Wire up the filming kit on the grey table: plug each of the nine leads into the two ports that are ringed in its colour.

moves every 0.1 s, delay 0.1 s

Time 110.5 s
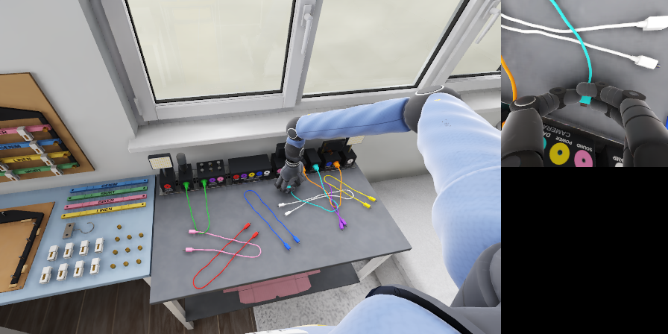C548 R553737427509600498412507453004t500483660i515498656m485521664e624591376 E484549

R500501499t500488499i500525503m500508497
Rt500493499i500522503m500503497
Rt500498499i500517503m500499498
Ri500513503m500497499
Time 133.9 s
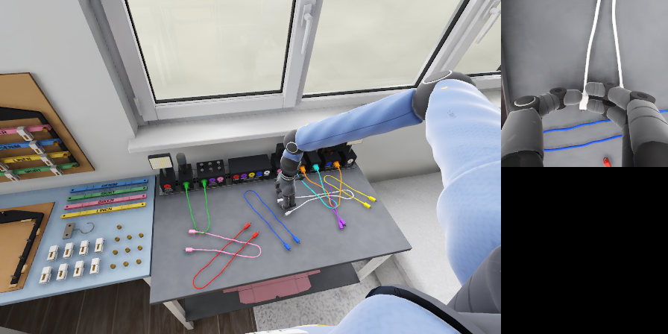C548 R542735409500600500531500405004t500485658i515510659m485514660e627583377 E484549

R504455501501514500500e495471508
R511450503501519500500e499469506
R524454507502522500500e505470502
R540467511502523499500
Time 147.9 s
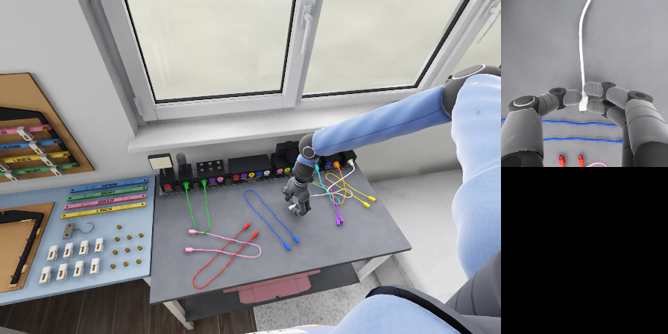C548 R553732399500600500557500418003t500485657i515508660m485514659e638577372 E484549

R502478506499526499500t500513493m500488494e483487512
R498478507499531498500t500514492m500487493e478488515
R493478508499533498500t500516491i500486492m500486493e476491516
R486482508499533499500t500517490i500484491m500484492e470493519
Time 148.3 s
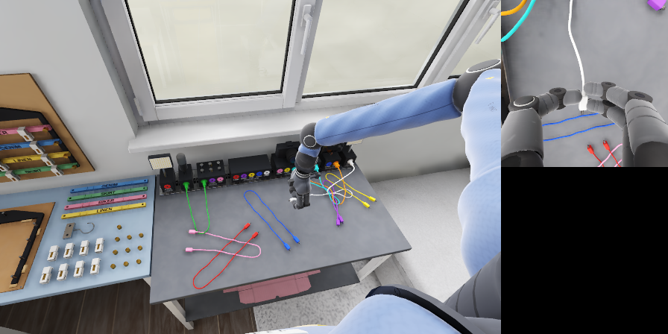C548 R553721402502600499521499402004t500485658i515508660m485514660e641573370 E484549

R481487507499532499500t500518489i500483490m500484491
R477492508498533499500m500483491
R474496508498533499500
R474499509498533500500
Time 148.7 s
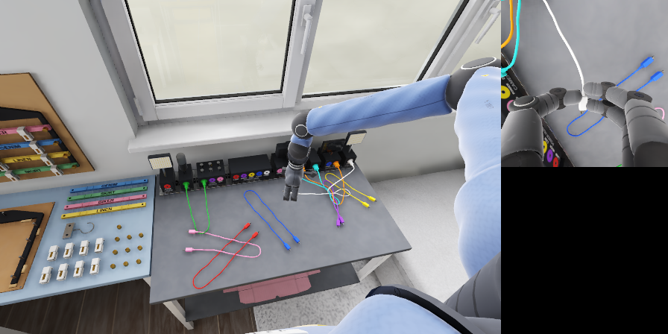C548 R546715405502600496474497404003t500485658i515507660m485513660e638573372 E484549

R475500511499533500500
R477502513499532500500e456506521
R479503516499532500500e454507521
R481507519499533500500e456508519
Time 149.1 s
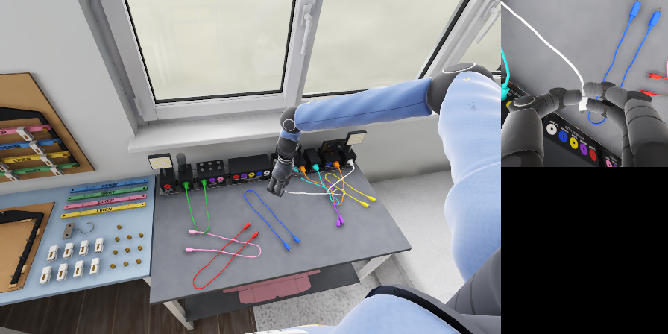C548 R537715409500600494437496422003t500485658i515507660m485513660e632578375 E484549

R485510520499532501500
R488512520499531501500
R492513519499528501500
R495514517499522501500
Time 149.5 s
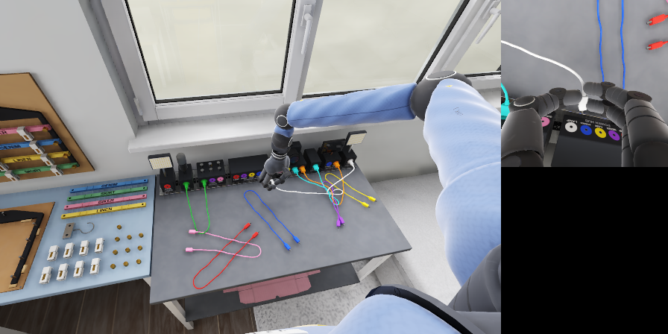C548 R529718418496600493407494463003t500485658i515507660m485513660e626583377 E484549

R496514517500515501500
R496515518t500518490i500485491m500484492
R496514518t500514492i500487492m500487493
R497510512500500500500i500488493m500488493
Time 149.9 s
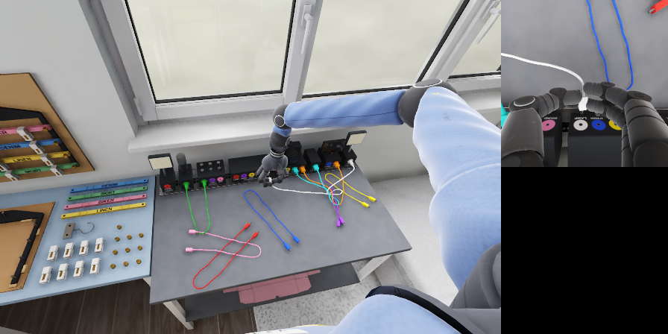C548 R527724425494600493402493481003t500485658i515507660m485513661e621589378 E484549

Rt500514492
hold
hold
hold
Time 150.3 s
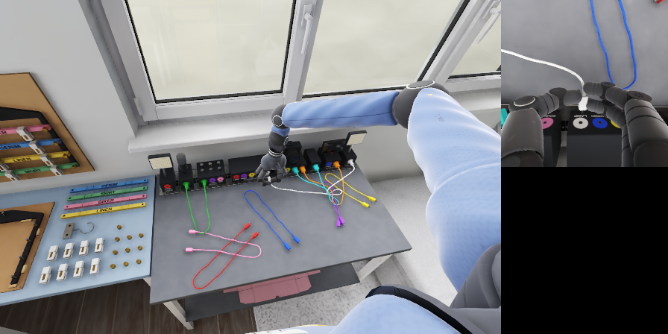C548 R527725427494600493402493481003t500485658i515507661m485513661e618590379 E484549

R501502500
R501502500
hold
R501501500
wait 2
R499503504
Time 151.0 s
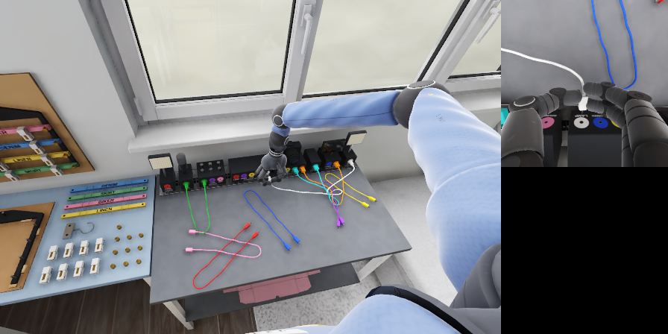C548 R527725427494600493402493481003t500485658i515507661m485513661e618590378 E484549

R498504509500499500500
R498505513
R498505512500498500500e465495514
R498505510
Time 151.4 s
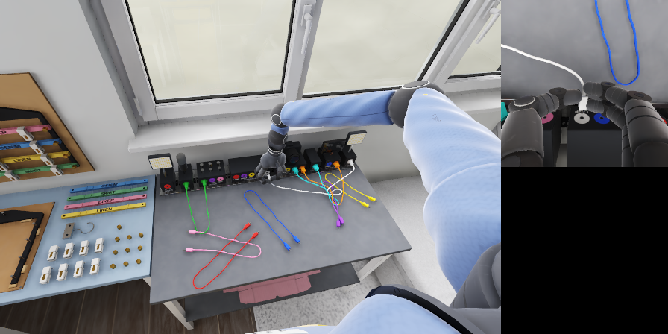C548 R527726431495600493402493480003t500484658i515507661m485513661e616590379 E484549

R498503507
R500503506
R499503504
R499502504t500515491i500487492m500486492
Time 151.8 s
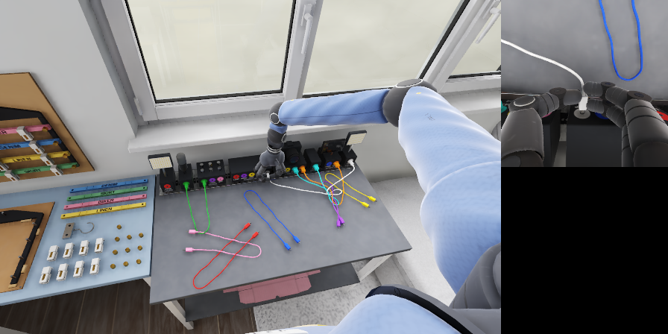C548 R526727434495600493403493479003t500484658i515507660m485513661e612590381 E484549

R499501505t500517490i500485491m500485491
R499501505t500519489i500484490m500484491
R499501505t500519488m500483490
hold
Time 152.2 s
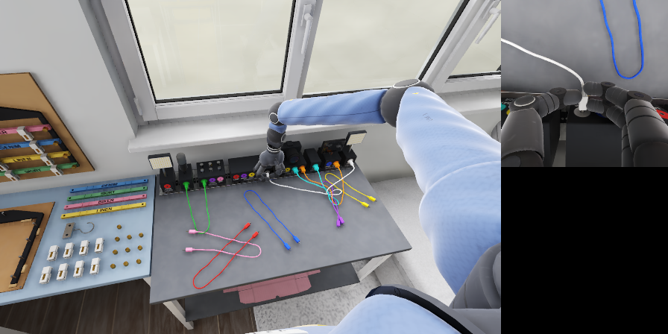C548 R526727435495600493403493479003t500485658i515507660m485513661e611590381 E484549

Rt500519488i500483490
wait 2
R499501506502500501500
R499501508503500501500
R498501509503500501500
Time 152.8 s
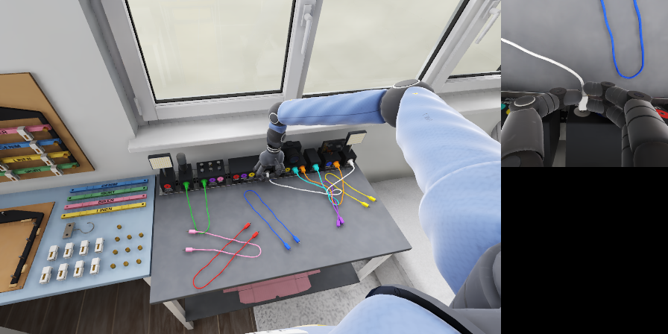C548 R526727436495600494403493478003t500485658i515507661m485513661e611591381 E484549

R498502509503501501500
R498502509504501501500
R498502510504500501500
R497502511501500501500
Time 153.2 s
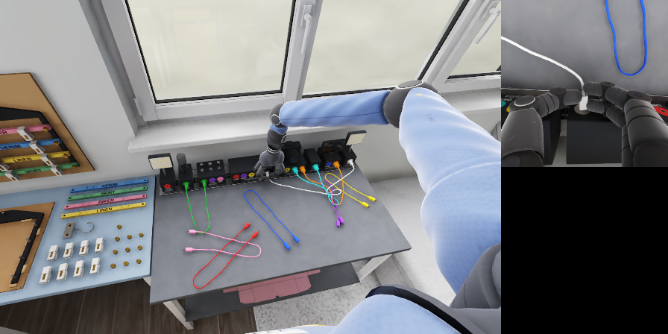C548 R525728437494600499403494478003t500485658i515507660m485513661e613591381 E484549

R498501510498501501500
R498502507499501501500
R499503504502501501500
hold
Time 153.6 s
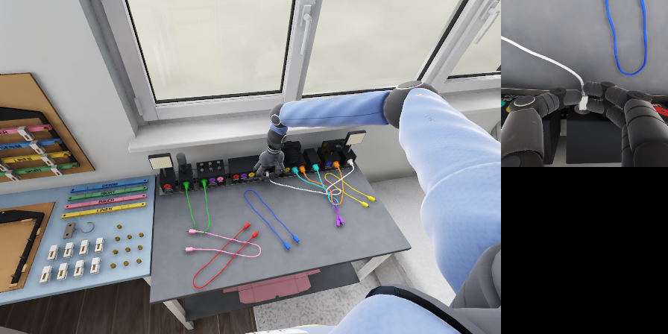C548 R525728438493600499403493478003t500485658i515507660m485513661e613591381 E484549

hold
R499502504500500500500
hold
R499502505
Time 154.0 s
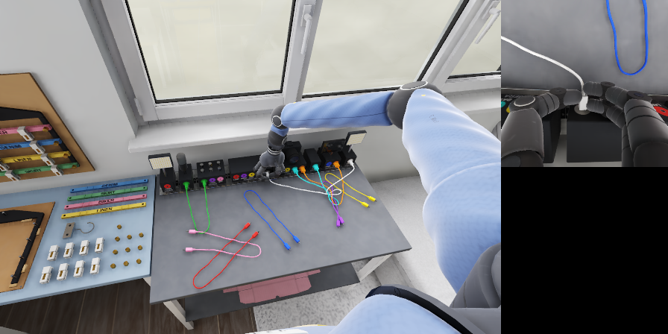C548 R525728437493600501403493478003t500485658i515507660m485513661e615591380 E484549

R498502507
R498501509
R498500511496500500500
R497499512493501499500
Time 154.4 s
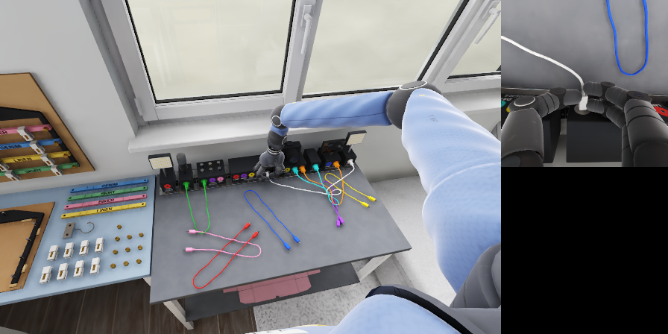C548 R525728437493600500403494478003t500485658i515507660m485513661e614591381 E484549

R497501512499501500500
R497503511507500501500
R498503512505501501500
R498502512498501501500
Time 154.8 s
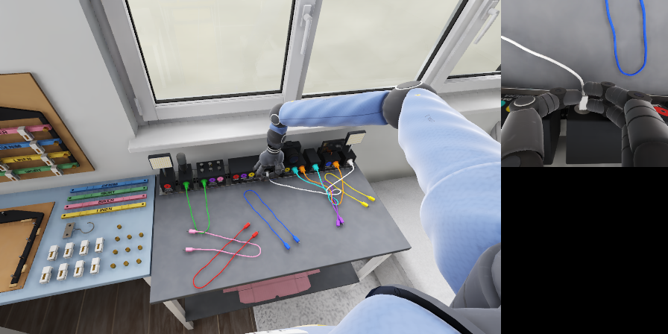C548 R525728438494600500403494477003t500485658i515507660m485513661e614591381 E484549

R498502509498501501500
R499502505502500501500e481492509
R500502504
hold
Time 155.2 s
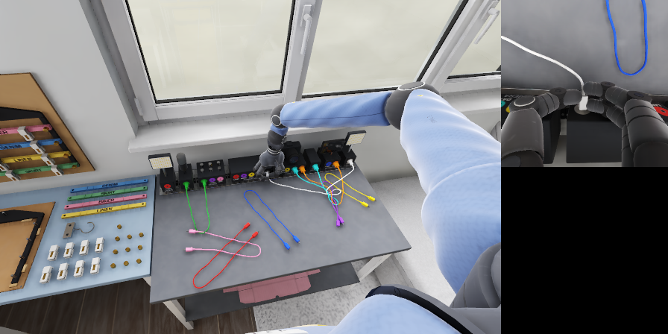C548 R525728438493600500403493478003t500485658i515507660m485513661e614591381 E484549

R499502505500501500500
hold
hold
R500502501
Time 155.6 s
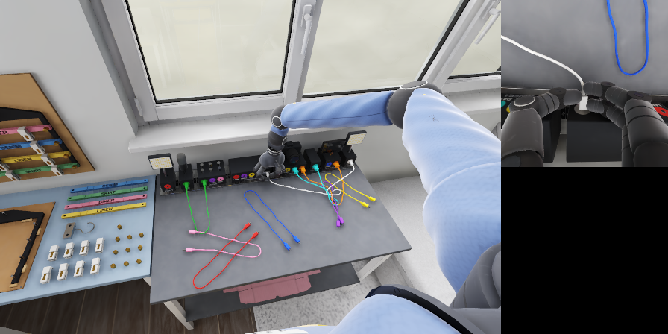C548 R526728437493600501403494478003t500485658i515507660m485513661e615591380 E484549

R500502499
R500502498
hold
hold
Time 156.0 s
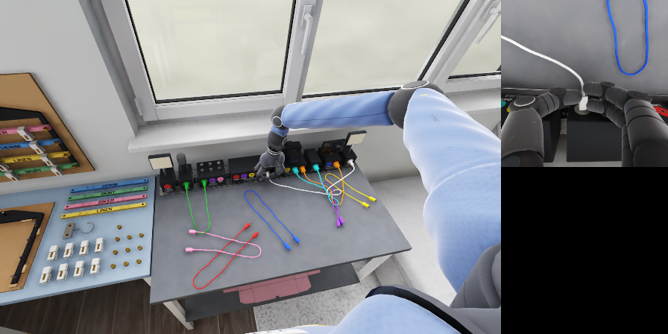C548 R526728436493600501403494478003t500485658i515507660m485513661e616590379 E484549

R500502501
R499502504
R499501506
R499501509
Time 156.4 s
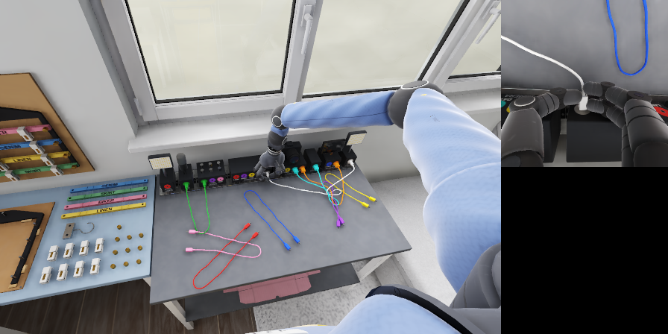C548 R526728436493600501403494478003t500485658i515507660m485513661e615590380 E484549

R499503510504500501500
R498504510508500502500
R499505510509501503500
R499505510508501503500
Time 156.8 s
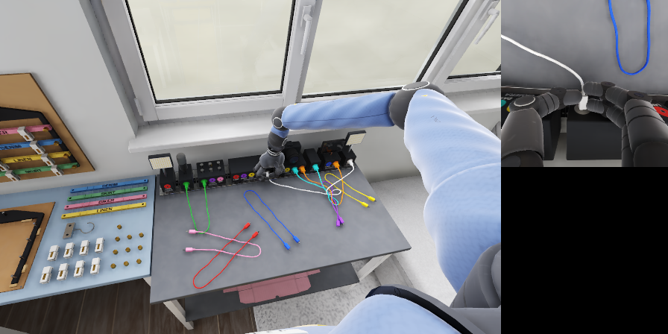C548 R525728438493600505403494477003t500485658i515507660m485513661e617591380 E484549

hold
R498504511
R498503511496500499500
R498501511490500498500
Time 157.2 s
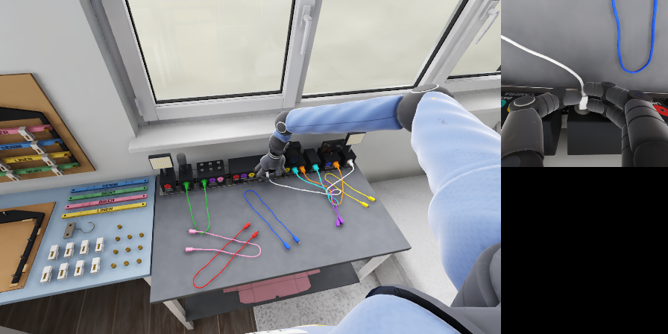C548 R525728438491599512403494478003t500485658i515507658m485513661e620592379 E484549

R498499512487500497500
R498498512486500497500
R498497513489501498500
R498497513492501499500
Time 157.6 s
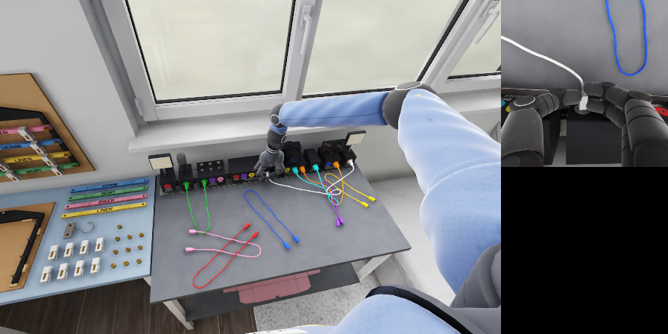C548 R525728438494600495403493478003t500485658i515507660m485513661e611592382 E484549

R498500512500501500500e469491512
R498502511506502501500
R500503507508502502500
R501503504507502502500
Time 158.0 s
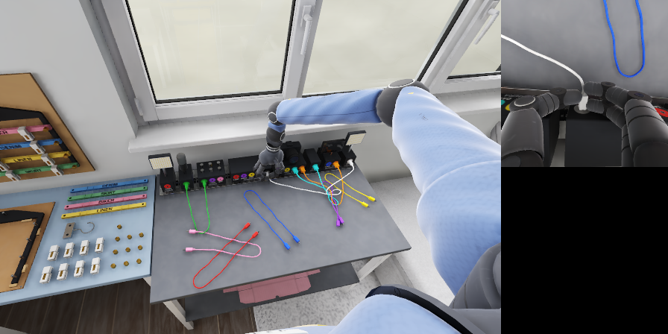C548 R525728438495600494403494477003t500485658i515507660m485513661e610591383 E484549

R500502503
hold
R499502504500501501500
hold
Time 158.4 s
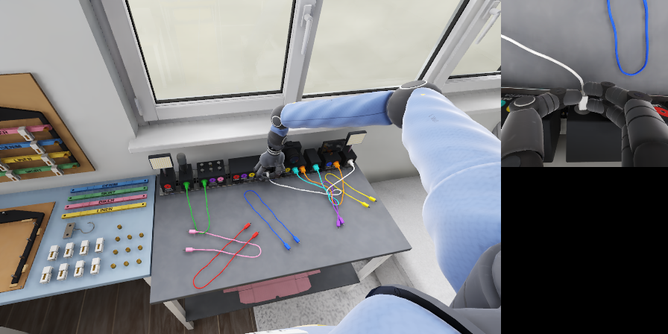C548 R526728437493600501403494478003t500485658i515507660m485513661e615590380 E484549

hold
R500502503i500484490
R500502502t500513492i500491494m500489493
R500502501t500501498i500505498m500500497
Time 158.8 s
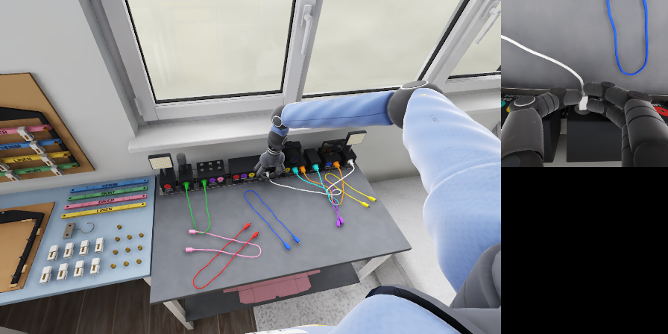C548 R526728437493600501403493478003t500485658i515507660m485513661e615590380 E484549

Rt500492500i500514500m500508499
R500501500t500491501i500516501m500509500
R500500498t500491502m500508500
R502494492t500497501i500505500m500507500
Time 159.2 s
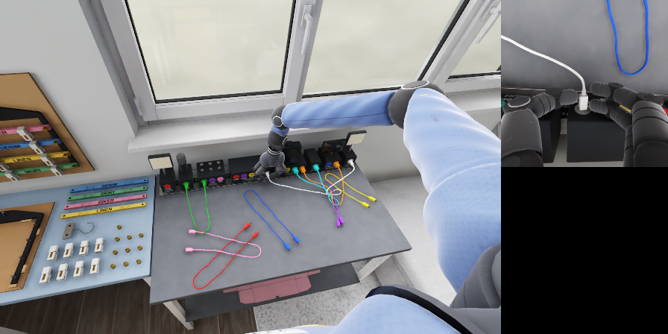C548 R526728436493600501403493478021t500477658i515520660m485520660e616590379 E484549

R504487485m500503500
R506484480500497500500m500499500
R506486477499493500500
R505489479499485500500
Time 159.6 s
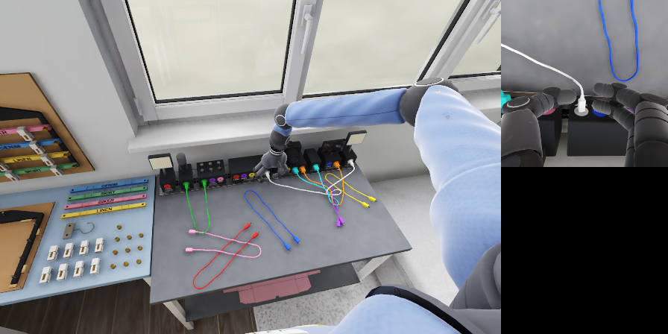C548 R527722430493600501403494475025t500476659i515523660m485524660e622588378 E484549

R505491482499477500500e483481512
R504493482499471500500
R505494480499467499500
R507495478499466499500
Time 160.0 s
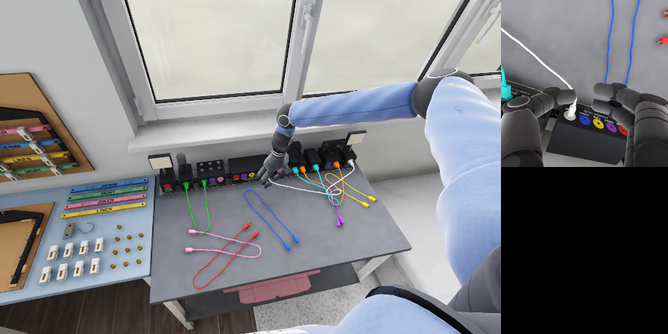C548 R528717422494600499417494444025t500476659i515523660m485523660e626582377 E484549

R508496478499465500500
R509497478499466500500e478484513
R509498478500466500500e477481514
R509499478500466500500
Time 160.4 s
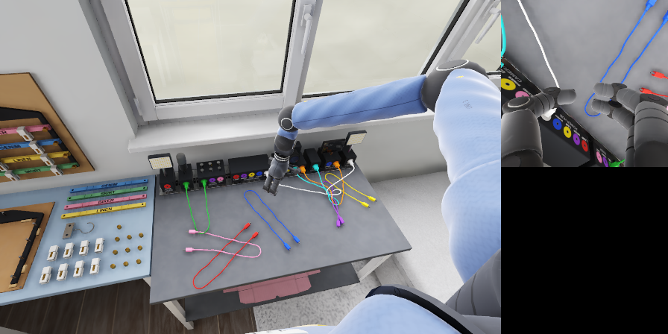C548 R532715413496600497455495411025t500476659i515523660m485523660e629577377 E484549

R510500477500465500500
R509501477499465500500
R509501478500466500500
R509502478500465500500
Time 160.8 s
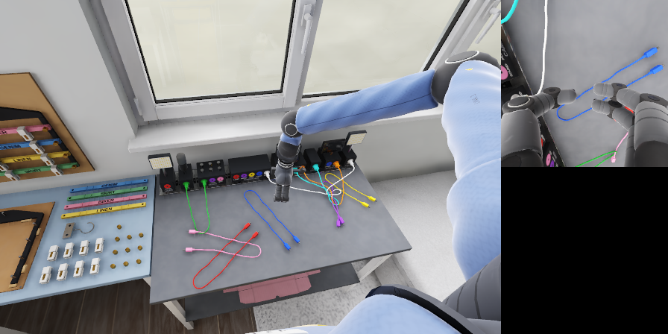C548 R535715403499600496503496400025t500476659i515523660m485523660e631572377 E484549

R509502478500466500500e473485515
R510504477500466500500
R510504478500466500500
R510505477499465500500
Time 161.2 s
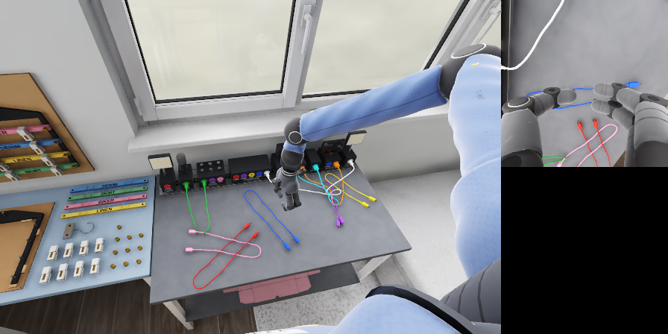C548 R539715394501600497550497414025t500476659i515523660m485523660e633568376 E484549

R509505477500465500500e478497512
R510507477500465501500e483506508
R510507478500466501500
R510508478499465501500
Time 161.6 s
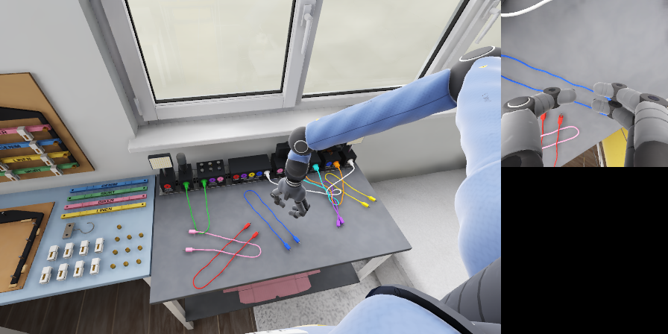C548 R543717385502600499586498449025t500476659i515523660m485523660e637568374 E484549

R509508479499466501500e481508509
R508509479499466501500e483511508
R509509478500466501500e478504512
R509509478500465501500e481506511
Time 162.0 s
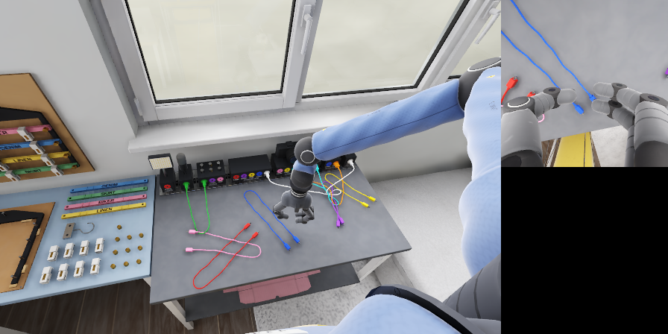C548 R546719377502600499599498490025t500476659i515523660m485523660e642572370 E484549

R509510478499465501500e485512508
R509510478499467501500e483509510
R509509482499470502500e477502514
R506507485499475501500e474499518
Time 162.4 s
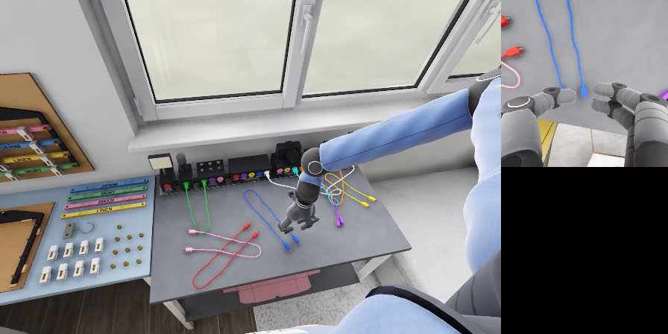C548 R550722367501600501590499543025t500476659i515523660m485523660e647575366 E484549

R505506488499481501500e471497520
R503504494499490501500e469497521
R502503498e469498521
Re470501520
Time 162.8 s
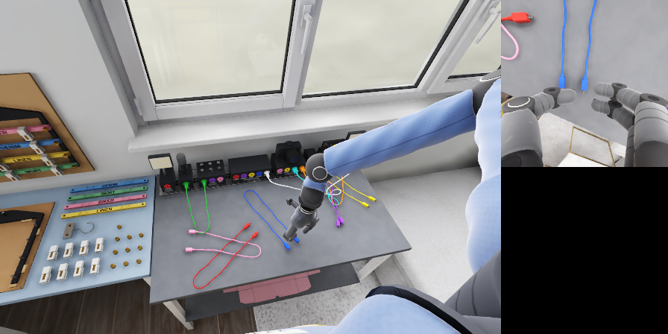C548 R552724363500600500578500563025t500476659i515523660m485523660e649575366 E484549

hold
hold
R500502499500500500500
hold
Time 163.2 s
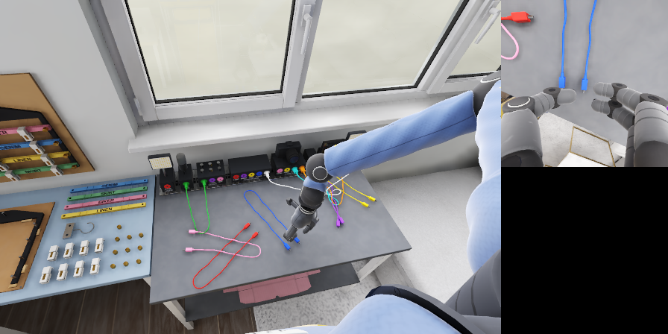C548 R552724363500600500578500563025t500476659i515523660m485523660e649575365 E484549

R507503504499500501500
R518504513498500502500
R529504521497500504500
R535505525496500505500
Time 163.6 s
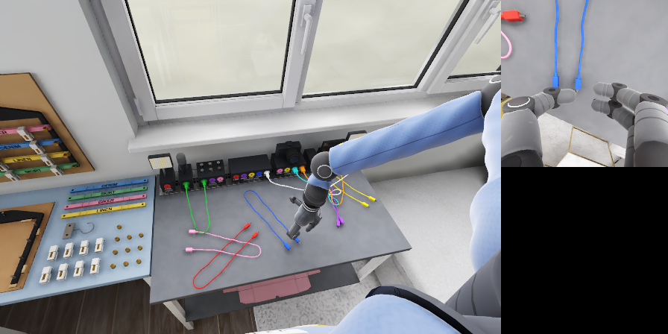C548 R557724367499600499578502563025t500476659i515523660m485523660e652574363 E484549

R535505525496501505500
R528504521497501504500e496490505
R518503515498500502500
R507503507
